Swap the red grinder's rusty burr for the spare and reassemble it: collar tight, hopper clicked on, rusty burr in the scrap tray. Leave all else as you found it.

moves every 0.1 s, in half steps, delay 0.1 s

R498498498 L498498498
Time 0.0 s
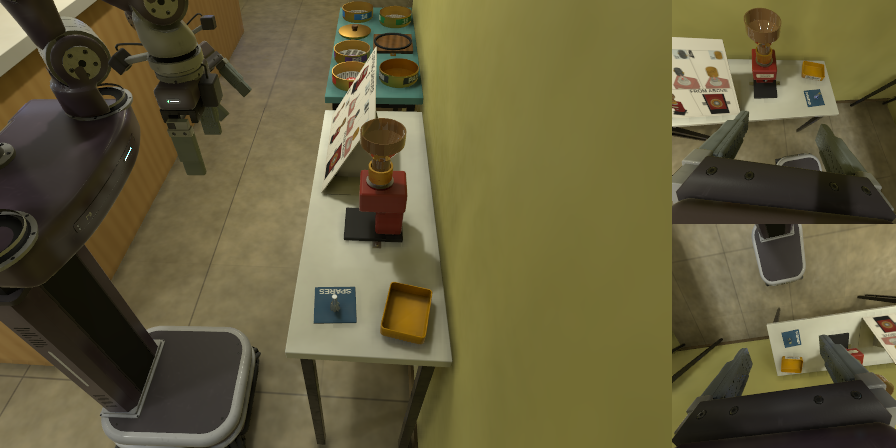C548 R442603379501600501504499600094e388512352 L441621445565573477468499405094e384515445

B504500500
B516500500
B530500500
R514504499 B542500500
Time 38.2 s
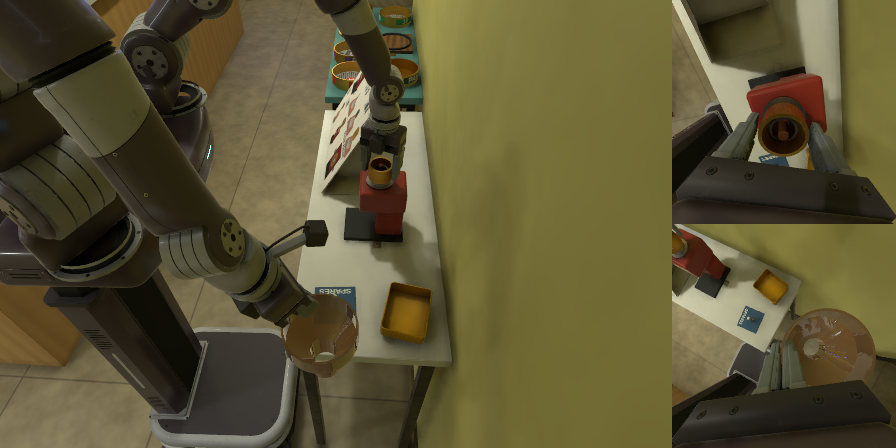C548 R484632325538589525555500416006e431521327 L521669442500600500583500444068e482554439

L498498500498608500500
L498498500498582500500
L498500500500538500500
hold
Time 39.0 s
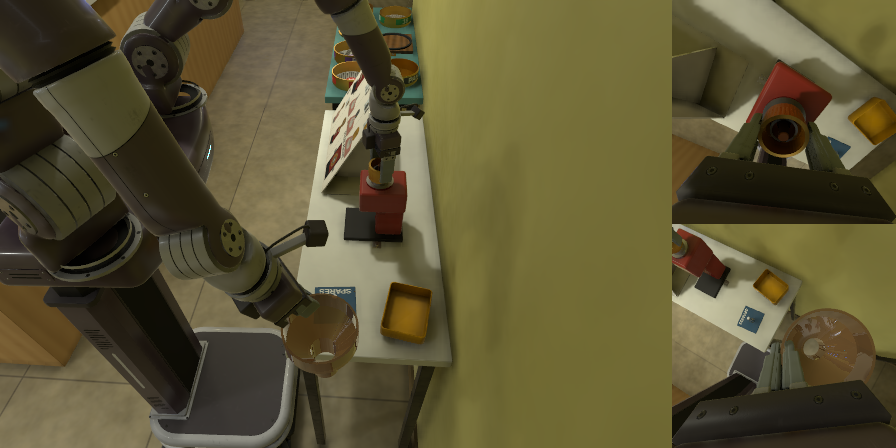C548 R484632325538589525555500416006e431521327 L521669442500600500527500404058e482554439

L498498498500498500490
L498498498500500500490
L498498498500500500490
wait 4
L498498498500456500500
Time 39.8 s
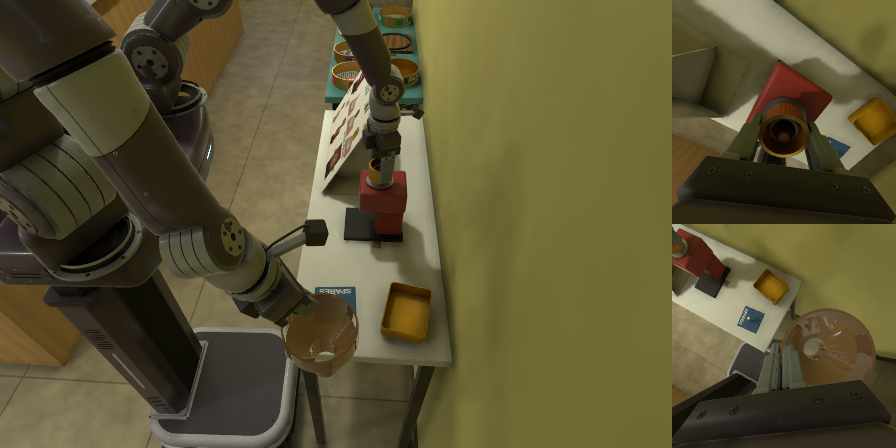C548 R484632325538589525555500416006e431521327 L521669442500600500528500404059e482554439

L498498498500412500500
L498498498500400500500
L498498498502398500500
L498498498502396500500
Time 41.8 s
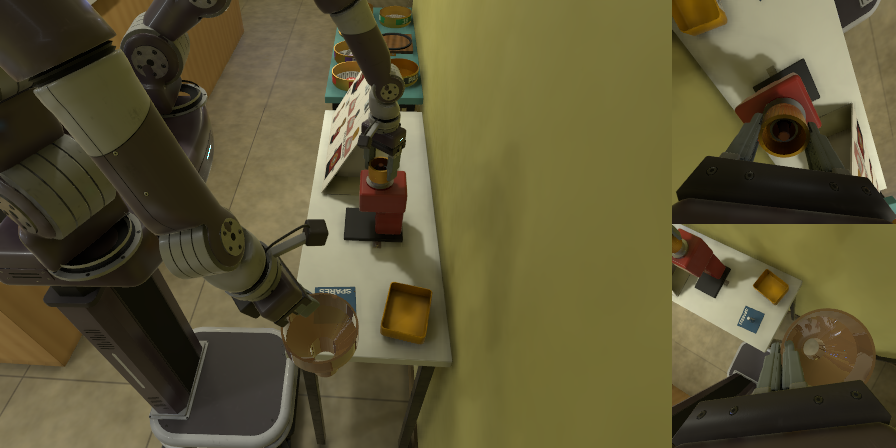C548 R484632325538589525555500416006e431521327 L521669442500600499427501569058e481554439

L498498498502398500500
L498498498502398502500
L498498498502396502500
L498496498502396502500
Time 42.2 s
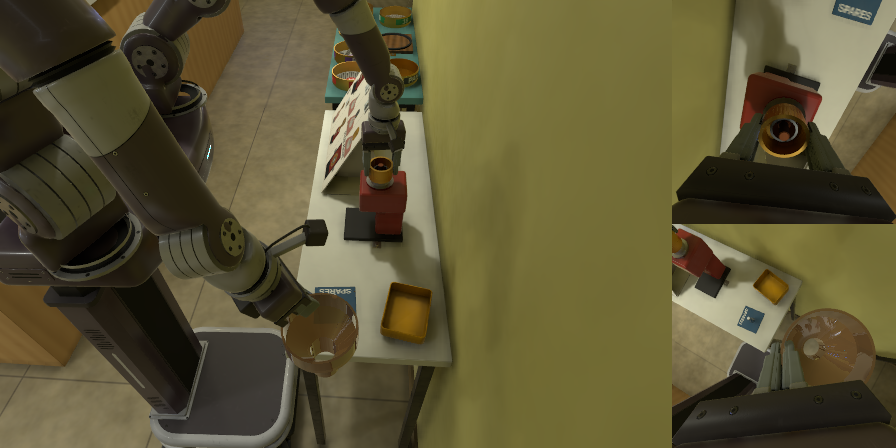C548 R484632325538589525555500416006e431521327 L521669442501600500401501487058e481554439

L498496498500398500500
L498494498500398500500
L498494498500404500500
L498494500500442500500
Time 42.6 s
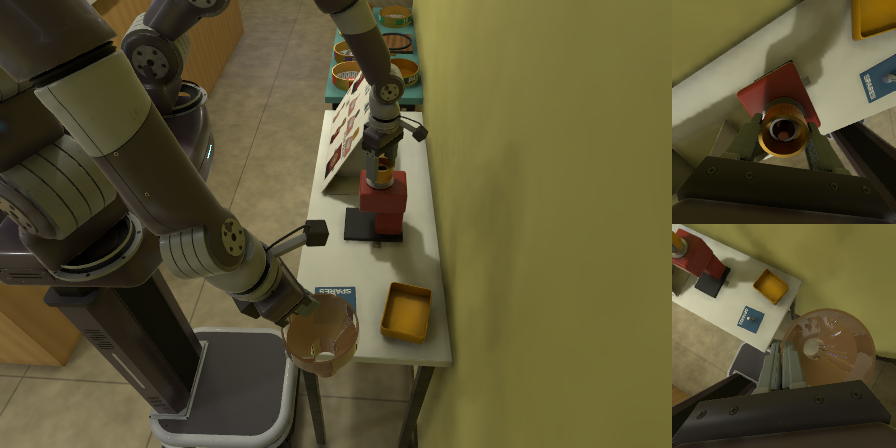C548 R484632325538589525555500416006e431521327 L521668442500600500439500421058e481554439

L498496500500480500500
hold
hold
L498468500
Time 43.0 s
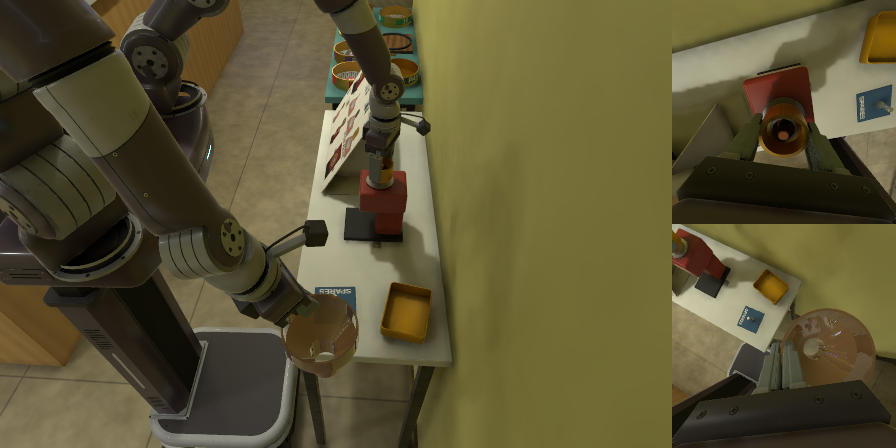C548 R484632325538589525554500416006e431521327 L521668442500600500454500411058e481554439

L498438498
L492422492500508500500
L487424483500514500500
L472458463500520502500
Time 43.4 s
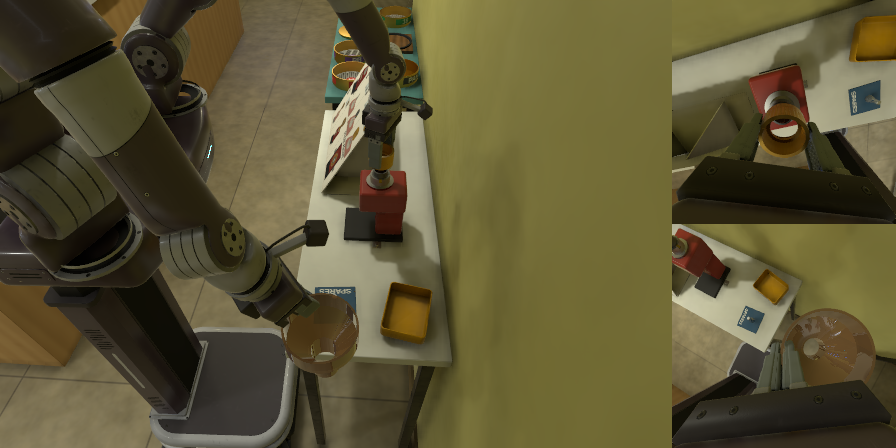C548 R484632325537589525555500416006e431521327 L521657441501600500451500413058e477546438

L458500442500526502500
L453536434500530500500
L453558436498532500500
L456572442498530500500
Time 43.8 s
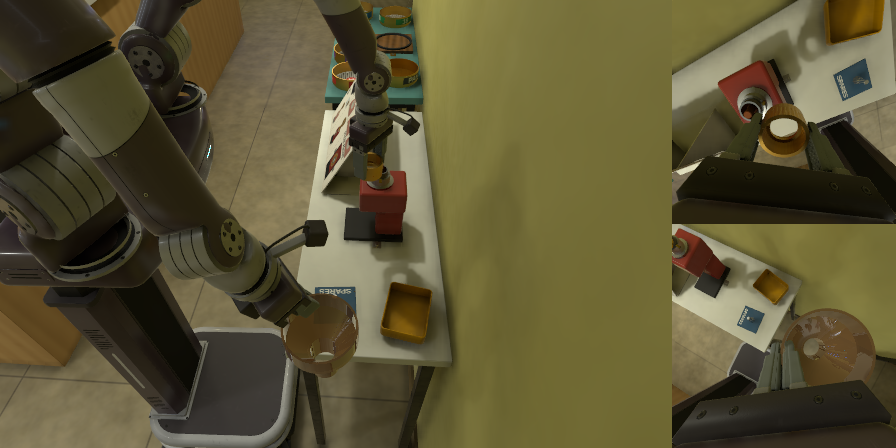C548 R484632325538589525554500416006e431521327 L513656430500600501436501423058e473542431

L462582450498530500500
L468588457498532500500
L471592465500532500500
L477596471500532498500
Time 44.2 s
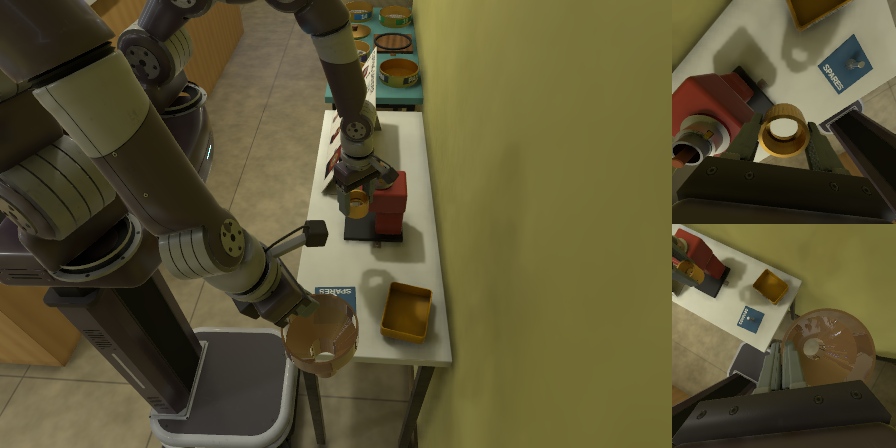C548 R484632325538589525554500416006e431521327 L505677417499600500418500443058e478553423

L481598477498532498500
L485600485498532498500
L490600492498532498500
L494588496498526500500
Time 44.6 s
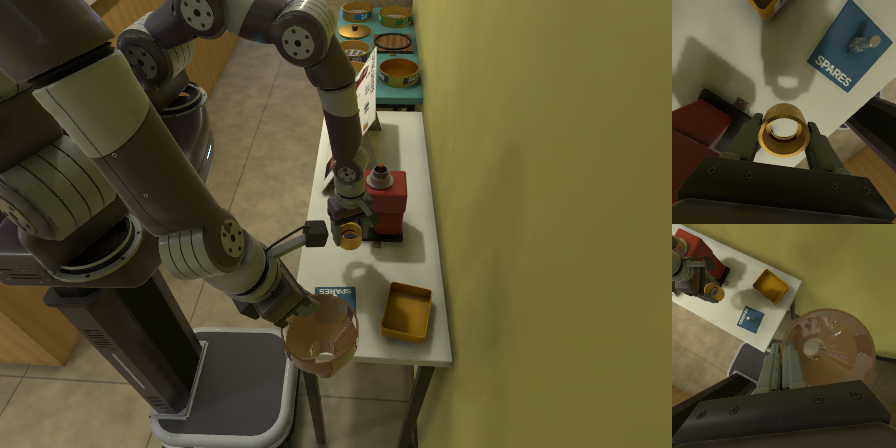C548 R484632325538589525554500416006e431521327 L501700412500600501406500465058e482573417

L496570498498518500500
L498548500500510498500
L498528502
L498512502
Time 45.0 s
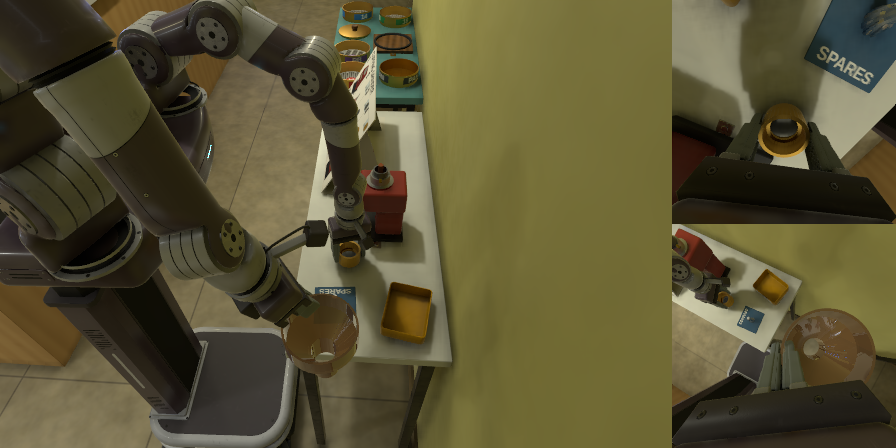C548 R484632325538589525555500416006e431521327 L501714412499600501403500476058e484588416

hold
hold
hold
L500498502500500500500
hold
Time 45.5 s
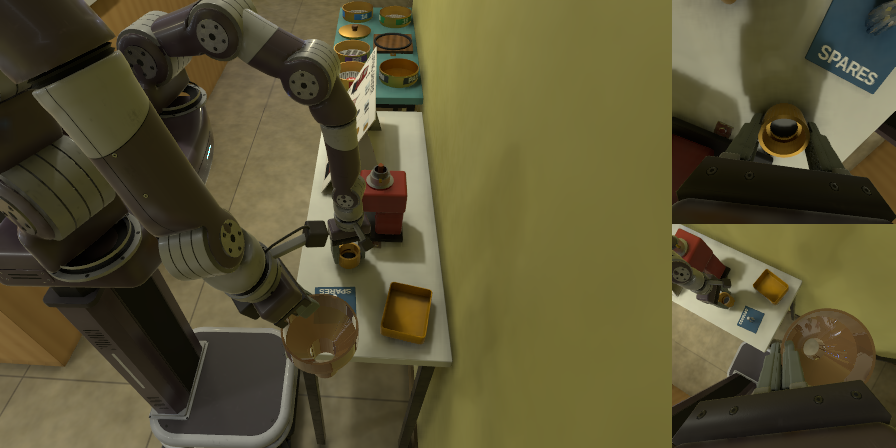C548 R484632325538589525555500416006e431521327 L501715412500600500403500476058e483590416

hold
L498498500
L498500500500500500521
hold
hold
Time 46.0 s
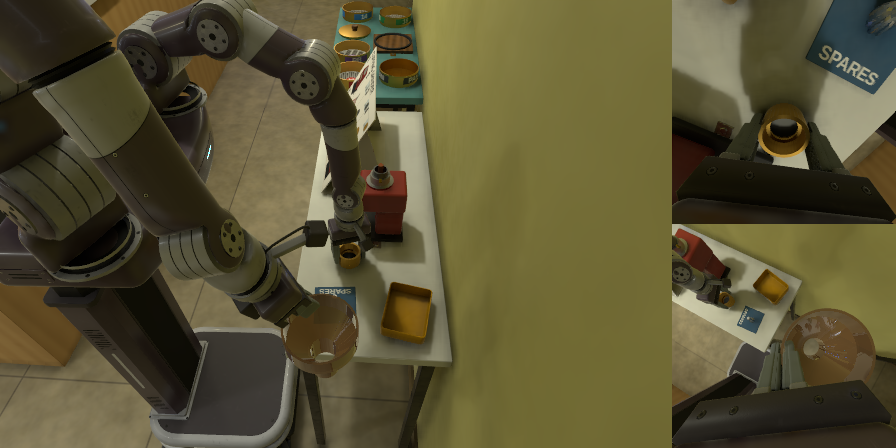C548 R484632325538589525555500416006e431521327 L501715412500600501403500476058e483590416

hold
L498488502
L498462502
L498436502498502500500
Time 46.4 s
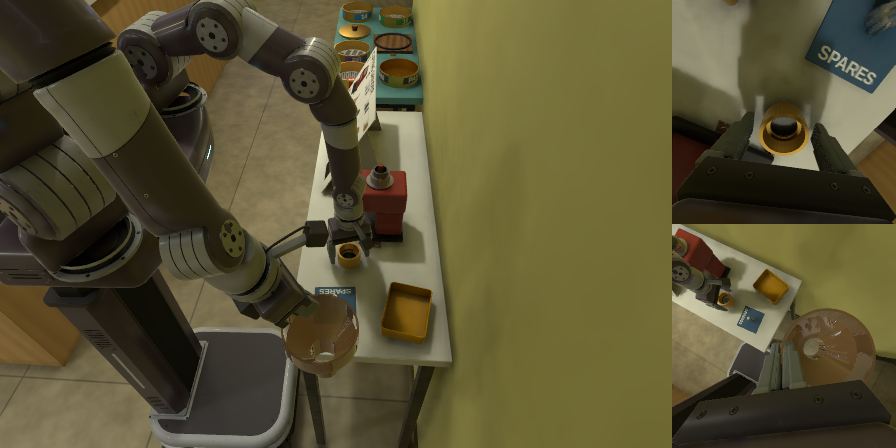C548 R484632325538589525555500416006e431521327 L501713412500600501403500476079e483589416

L498416502
L502404506500504500500
L506398510502506502500
L509400516500506502474
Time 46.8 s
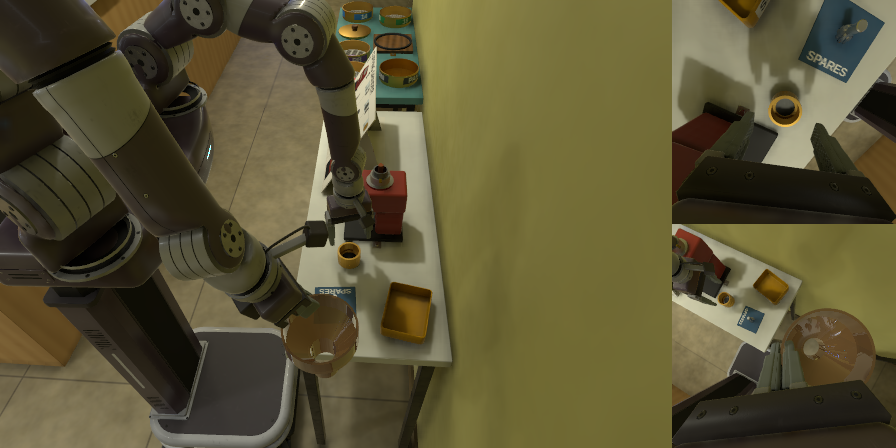C548 R484632325537589525555500416006e431521327 L501696413501600500402501478079e482572417

L515402525500504502500
L523406535500504502500
L530414545500506502500
L538424556502506502500
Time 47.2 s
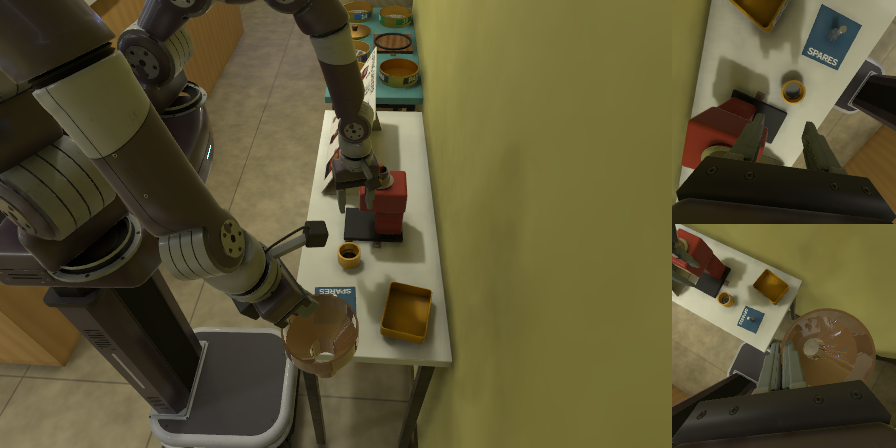C548 R484632325538589525555500416006e431521327 L506673419501600499402501482053e478553423

L543438566502504502500
L547452572500504500500
L549470574500504500500
L543494566502504500500
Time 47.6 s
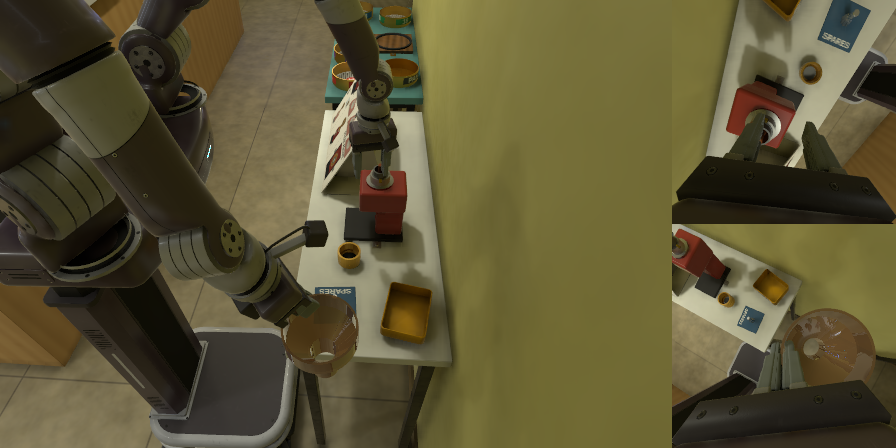C548 R484632325538589525555500416006e431521327 L516660433500600499401500486053e476546433

L528520543502504500500
L513536521
L504538506
L498528502
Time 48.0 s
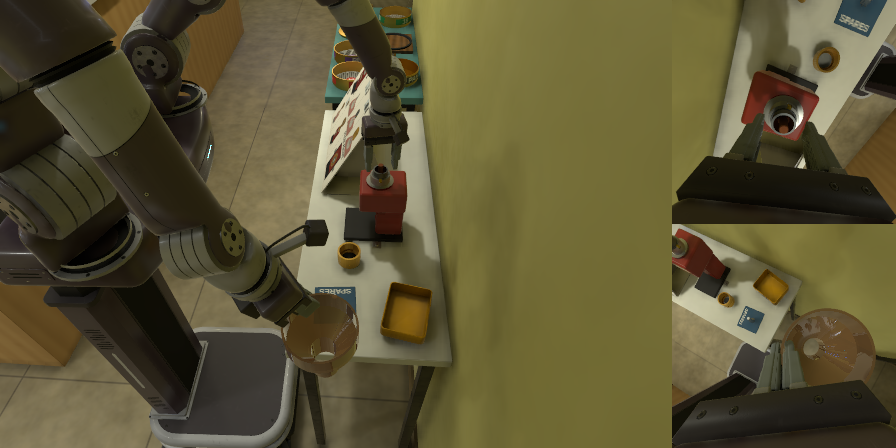C548 R484632325538589525554500416006e431521327 L521665441500600500401499488053e480551439

hold
L496502500
L498500500
L498500500500500500460
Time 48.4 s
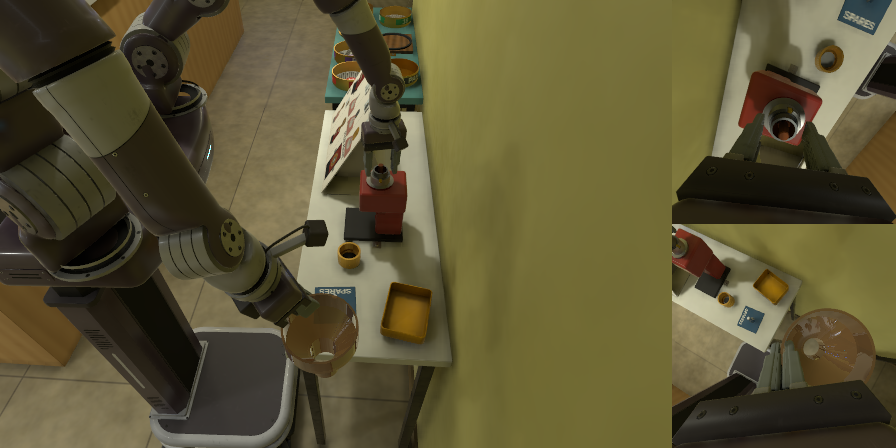C548 R484632325538589525555500416006e431521327 L521668441500600500401500488053e481554439

L498498500500500500460
L498498500500500500460
L498498502500500500490
L498498502500500500490
L498498500500500500490
hold
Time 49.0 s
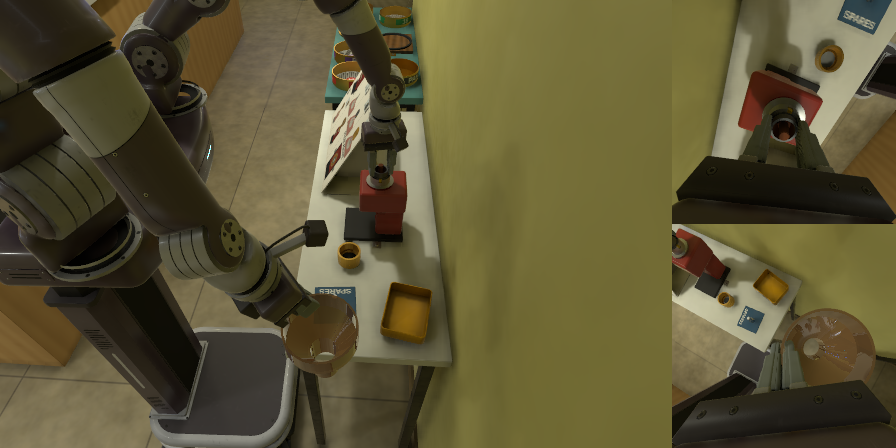C548 R484632325538589525555500416006e431521327 L521668442500600500401500488035e481554439

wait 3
L498468500
L498434500
L498412498
L498408492500498500500
